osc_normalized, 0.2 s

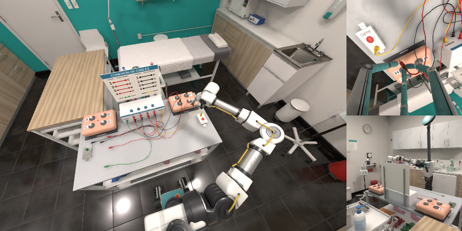R 702 -364 194, 40 10 -91, 72 58 38, 17, tips 0 -26 200, 8 6 200, -7 4 200. Base. Camera 146 -28 973, 53 -15 -84, -27 -96 0

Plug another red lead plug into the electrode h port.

[0.203, -0.055, -0.022, 0.156, -0.096, -0.110, 0.98, 0.000, 0.000, 0.000, 0.000, 0.000, 0.000, 0.000, 0.000, 0.000, 0.000, 0.000, 0.000]
